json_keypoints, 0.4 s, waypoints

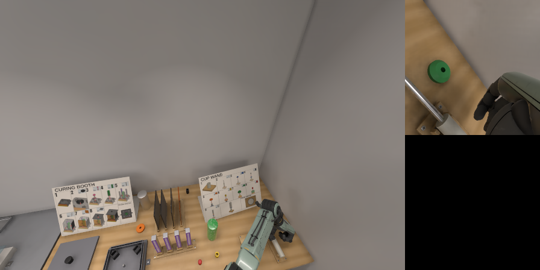R 412 -431 70, -36 13 -92, 13 -97 -19, 21, tips 22 28 129, 23 84 130, 8 52 90, -13 48 80. Head -3 35. Camera 118 -6 986, 82 -4 -57, -5 -100 0
{"arm": {"points": [454.9, -447.2, 181.0, 409.3, -411.5, 73.9, 414.8, -451.3, 66.1], "thumb": [22.1, 28.4, 128.9], "index": [22.6, 84.5, 130.1], "middle": [7.9, 52.3, 90.0], "ring": [-13.1, 48.3, 79.7]}, "head": [-0.054, 0.610]}

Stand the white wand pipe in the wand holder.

{"arm": {"points": [455.5, -449.3, 164.9, 409.5, -415.8, 57.3, 415.1, -455.2, 50.2], "thumb": [22.0, 28.5, 128.9], "index": [22.4, 83.8, 130.1], "middle": [8.1, 52.5, 89.6], "ring": [-12.9, 48.3, 80.2]}}
